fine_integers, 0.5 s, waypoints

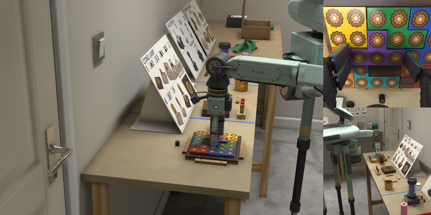R 578 155 40, 0 0 -100, 38 92 0, 83. Base. Camera 1008 1533 680, -17 -92 -35, -98 18 0
57783,15489,3962,6130,30787,-51,8258,0,0,0

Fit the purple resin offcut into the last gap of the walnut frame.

57773,15493,3991,5996,30813,-51,9793,-5,-3,0
